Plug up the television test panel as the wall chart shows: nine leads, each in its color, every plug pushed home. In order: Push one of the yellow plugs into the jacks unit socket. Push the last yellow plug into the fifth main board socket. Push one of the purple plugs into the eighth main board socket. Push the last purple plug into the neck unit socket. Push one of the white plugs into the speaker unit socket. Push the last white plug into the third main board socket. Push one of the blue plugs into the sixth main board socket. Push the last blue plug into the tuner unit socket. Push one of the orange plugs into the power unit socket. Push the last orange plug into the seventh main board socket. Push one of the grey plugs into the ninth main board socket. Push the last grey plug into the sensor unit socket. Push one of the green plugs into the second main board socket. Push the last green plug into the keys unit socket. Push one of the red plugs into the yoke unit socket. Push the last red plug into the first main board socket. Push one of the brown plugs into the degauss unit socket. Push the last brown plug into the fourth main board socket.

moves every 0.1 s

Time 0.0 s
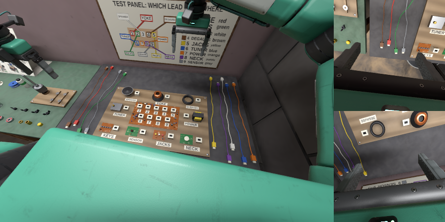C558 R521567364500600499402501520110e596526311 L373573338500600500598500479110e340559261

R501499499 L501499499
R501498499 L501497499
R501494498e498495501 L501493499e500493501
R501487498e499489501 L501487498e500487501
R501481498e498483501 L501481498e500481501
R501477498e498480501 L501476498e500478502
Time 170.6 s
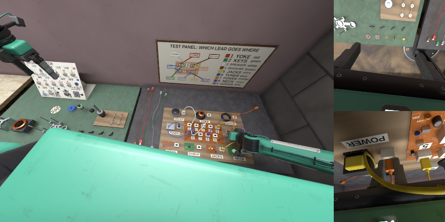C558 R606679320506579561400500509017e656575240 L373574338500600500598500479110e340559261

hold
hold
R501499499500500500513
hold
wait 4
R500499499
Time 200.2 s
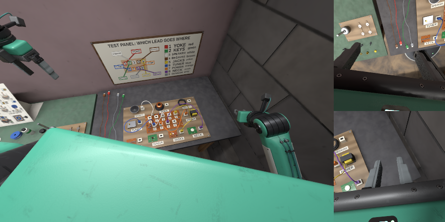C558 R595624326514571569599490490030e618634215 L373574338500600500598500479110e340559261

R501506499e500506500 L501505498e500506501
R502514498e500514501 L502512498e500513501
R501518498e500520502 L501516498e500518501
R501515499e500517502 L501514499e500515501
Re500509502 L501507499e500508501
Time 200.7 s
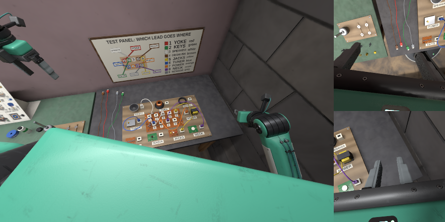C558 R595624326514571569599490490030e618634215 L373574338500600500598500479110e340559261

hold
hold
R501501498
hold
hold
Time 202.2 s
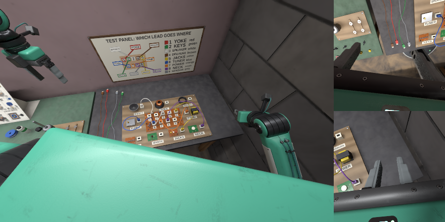C558 R595624326514571569599490490030e618634215 L378581338504600494598495480110e340560263

L513512497496500498500e501503505
L515514497495499498500e501502506
L515516496495499498500e501502506
L516515495495500497500e502502507
L516516494494499497500e502503507
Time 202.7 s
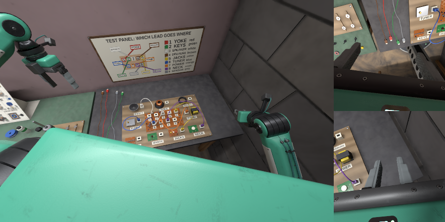C558 R595624326514571569599490490030e618634215 L386589337508598484598489482110e341562266

L517516493494499498500e502502507
L517517492493499498500e502501508
L518517491493499498500e501500506
L517517491493498498500e501499506
L517516489493498499500e502498508
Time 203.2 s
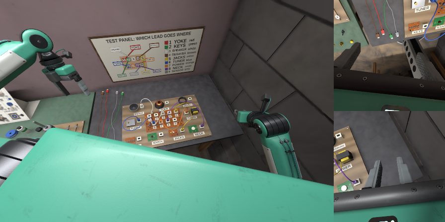C558 R595624326514571569599490490030e618633215 L395599333512595472598484486110e342563269

L517516488492498499500e502500508
L517516487492498499500e502498508
L515516487492498500500e502498508
L514515485492498500500e502499507
R500499499 L514514485492498500500e502500507
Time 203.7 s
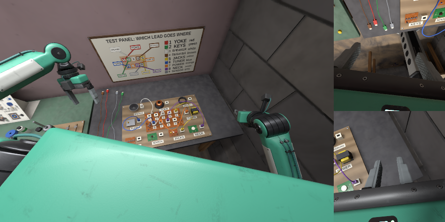C558 R595624326514571569599490490030e618633215 L403608327513590458598482492110e342562273

L513513484491497500500e502500507
L512512483491497501500e502499507
L511512482492497501500e502498506
L510512482492497502500e501498505
L508511482492497502500e502501505
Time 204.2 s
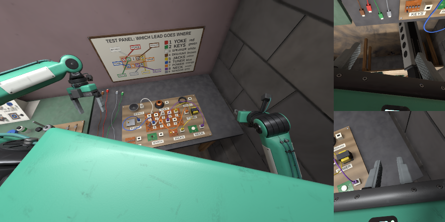C558 R595624326514571569599490490030e618634215 L408614319513583445599484500110e343560276

L508510483492497502500e502500506
L507509483492496502500e501498504
L506508483492496502500e501498504
L505507482492497503500e500498503
L504506483493497503500e501498504
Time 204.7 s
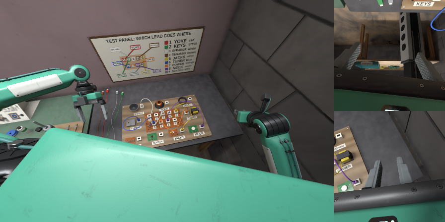C558 R595624326514571569599490490030e618634215 L411619310514574435599489508110e344559277

L504505484493496502500e501498503
L503505485494496502500e501498502
L503505486494497503500e500498503
L502504486494497503500e501499503
L502503488495497502500e500498502
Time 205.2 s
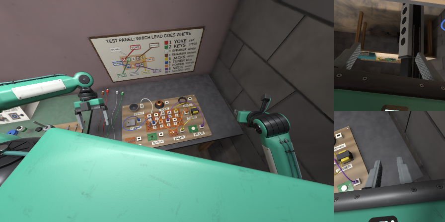C558 R595624326514571569599490490030e618634215 L412622303515567427599495515110e344558278

L502503488496497502500e500498501
L502502490496498502500e499498501
L501501491496498502500e500499501
L501501492497498501500e500499501
L501501493498499501500e500499501
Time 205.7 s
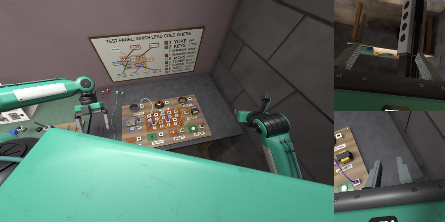C558 R595624326514571569599490490030e618634215 L413624299516562424598499519110e344557278

L501500495498499501500
L501500496
hold
L500499498
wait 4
L501499499
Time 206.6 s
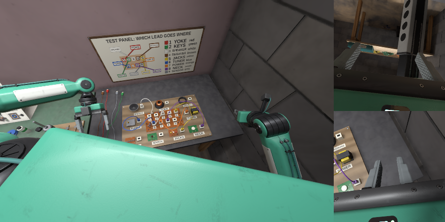C558 R595624326514571569599490490030e618634215 L413624298516561423598500520110e344557278

L502498498
hold
hold
hold
L500505499500500500460
L500511499500500500460
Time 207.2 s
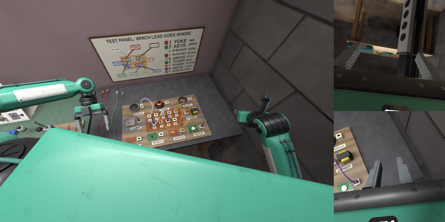C558 R595624326514571569599490490030e618634215 L413625298516561423598500520091e344557279

L500521498500500500460
L500529498500500500460
L500536498500500501468
L500540499
L500541499501500500500
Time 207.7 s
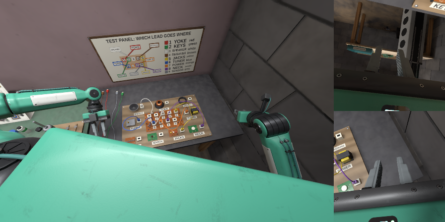C558 R595624326514571569599490490030e618634215 L413640297516561422598501520030e346562284

L500540499
L500538498e509514515
L500537498e510514516
L500532499e510513515
L500528499e508512511
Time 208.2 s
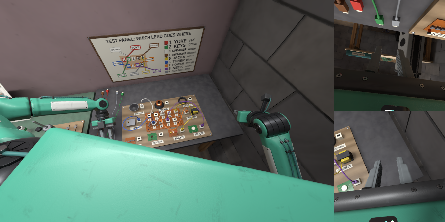C558 R595624326514571569599490490030e618634215 L413661297516561422598500520030e350569291

L500520499e506510507
L500513499
L500506499
hold
hold
hold
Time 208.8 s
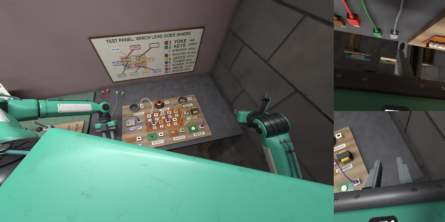C558 R595624326514571569599490490030e618634215 L413667297516561423598500520030e352572293

L502502496500499500500
L504506492500497500500
L507512487500495500500
L508516485501494500500
L507517486501494500500
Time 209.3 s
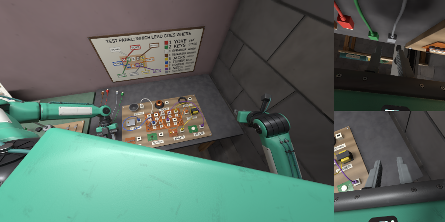C558 R595624326514571569599490490030e618634215 L415672293521562424596500526030e352574292

L505515489500496500500
L503511493500498500500
L502508496
L501506497
L501504498
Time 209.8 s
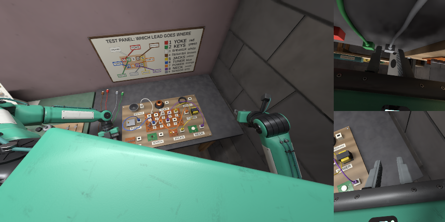C558 R595624326514571569599490490030e618634215 L417678290524562425595500530030e353577292

L501502498
L500501499
L500501499
hold
hold
L500501499500500501470
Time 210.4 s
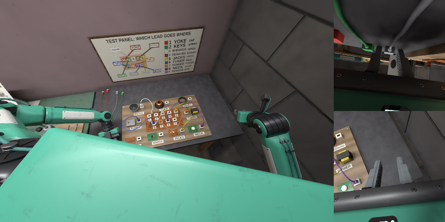C558 R595624326514571569599490490030e618634215 L417679290524561425595499530030e353577292

hold
L499500498
hold
hold
hold
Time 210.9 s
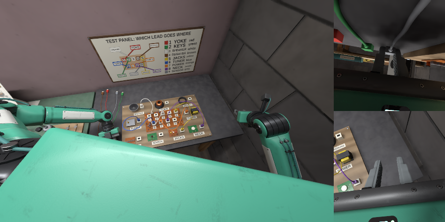C558 R595624326514571569599490490030e618634215 L417679290524561425595500530017e353577292

hold
L499497499
L499493500
L501483503501500500500
L504474506503500500500
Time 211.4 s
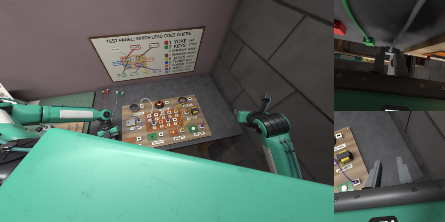C558 R595624326514571569599490490030e618634215 L417674291524562425595500530017e352576291

L508463509505500501500
L512455512507500502500
L516448515509501503500
L519444517511501503500
L522444518512501503500
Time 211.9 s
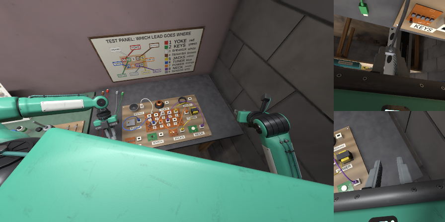C558 R595624326514571569599490490030e618634215 L424649299520575437596499529017e347565286

L524445520512500503500
L528450523512500503500e504492511
L533456527513501503500e509495522
L538467532513501503500e518501535
L543477536512501503500
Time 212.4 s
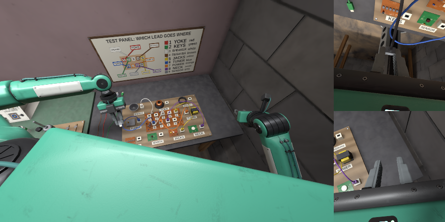C558 R595624326514571569599490490030e618634215 L441627313514588455596499528017e350561293

L547488538511501503500
L550494540511501502500
L552498541512500502500
L552500541512500502500e546506547
L551500541512501503500e550502545
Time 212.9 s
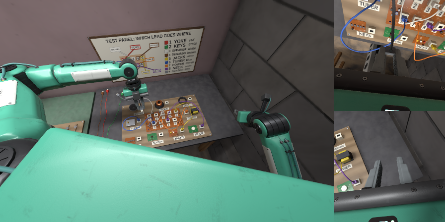C558 R595624326514571569599490490030e618634215 L467625334509596473596498526017e371566319

L551500541512501503500e550502540
L551500541512501502500e553501536
L551500542511501502500e554500532
L550499542511500503500e554498528
L550500542512500503500e557496525
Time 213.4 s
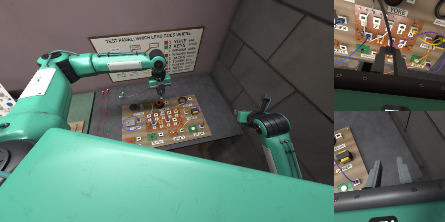C558 R595624325514571569599490490030e617634214 L493625356503600492597499525017e398565337

L550500542512501502500
L551499542512501502500
L550499542512501503500
L549499542512501503500
L546499538512501502500e556494506
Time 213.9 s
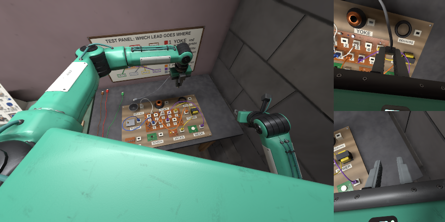C558 R594624325514571569599491490030e617634214 L520624378498599512597499523017e428563345

L540499529512501502500
L527498512513501503500
L513497494513501503500
L496497472513501502500
L484498455512501503500e485493501
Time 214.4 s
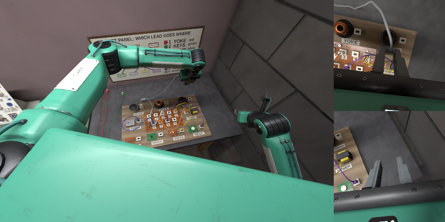C558 R594624325514571569599491490030e617633214 L528623376494594534598498522017e440560346

L478500446512501503500
L477503444511501504500
L477511446511501504500
L478519450512500504500e504509499
L481528458511500503500e510516498
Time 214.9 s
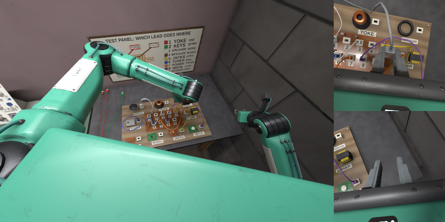C558 R594624326514571569599491490030e617634215 L517629349490584554598499520017e436561346

L485534466510500503500e515522497
L489536475507500503500e513524497
L493534484505501502500e511522496
L495532492e505520496
R499499499 L497531496501500500500e504518496
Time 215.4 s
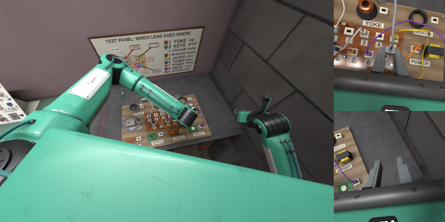C558 R594624326514571569599491490030e617634215 L513647340487578562598500519017e442572344

L498529498e503517496
L499529499e503516496
L499526499
L499521499
L498516499
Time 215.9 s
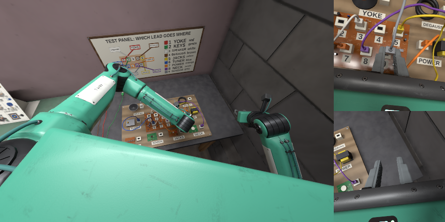C558 R595624326514571569599491490030e617634214 L513661340487578562598501520017e443580342

L499510499
hold
hold
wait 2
L498499500
L497499500
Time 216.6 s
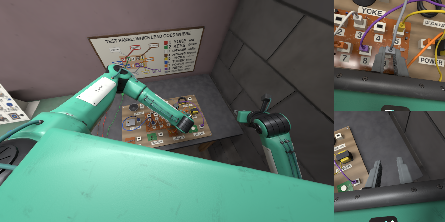C558 R595624326514571569599491490030e617634214 L513662340487578562598500520017e443582342

hold
hold
hold
L499501499
L498503500
L497504500
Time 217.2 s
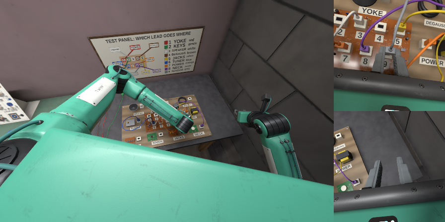C558 R595624326514571569599491490030e617634215 L513663340487578562598500520017e443583341

L497505500
L497505499
L498505499
L499505499e502500500
L499505499
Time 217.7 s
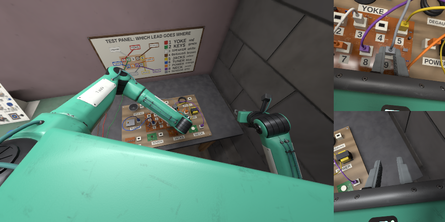C558 R595624326514571569599491490030e617634215 L512666340487578562598500520017e443584341

L499505499
L499505499
L499505499
L499504500
L498505499
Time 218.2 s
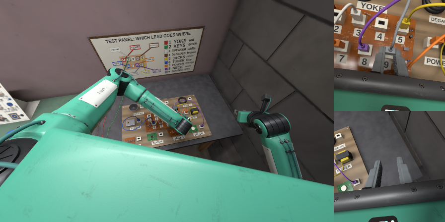C558 R595624326514571569599491490030e617634215 L512669341487577562598500520017e444585341

L498506499
L498508499
L498509499
L498510499
L498509499
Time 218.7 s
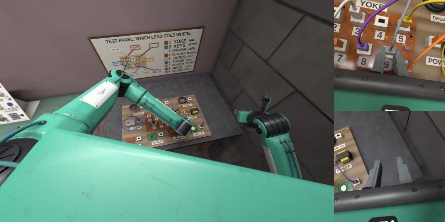C558 R595624326514571569599491490030e617634215 L513671341487577563598500520017e444587340

L498511499
L499500500499500500500
hold
hold
hold
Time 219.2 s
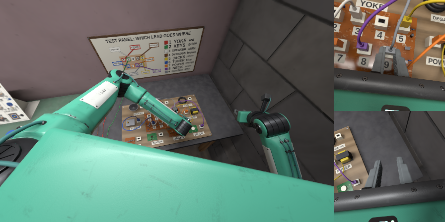C558 R595624326514571569599491490030e617634215 L512670340487577562598500520017e444587340

hold
hold
L499499499499501500500
hold
L499498499
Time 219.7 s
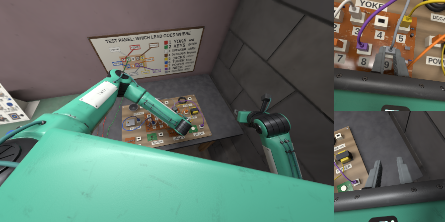C558 R595624326514571569599491490030e617633214 L512670340488578562598500519017e443587340

hold
hold
L499498499500500500513
hold
hold
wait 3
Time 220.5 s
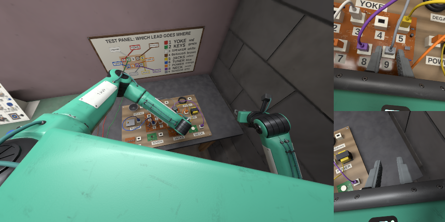C558 R595624326514571569599491490030e617633214 L512670340488578562598500519030e443587340

L499498498
L499496497
L500490494
L501484490
L502476486e505490503
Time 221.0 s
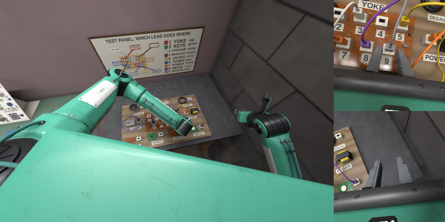C558 R595624326514571569599491490030e617634214 L513665337488578562598500519030e443586340

L503469482e506487504
L502463482499501501500e504484505
L500460485496503503500e500480506
L496458493493507506500e494472508
L492460500490511508500e486466509
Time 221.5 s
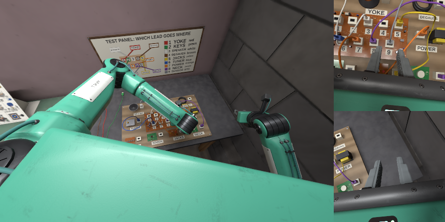C558 R594624326514571569599491490030e617633214 L513646331488581557599507511030e444576343

L488463508487515510500e478462508
L486465514485517512500e473459507
L482470520483518514500e470463504
L477477524483519514500e467468501
L471485531483519513500
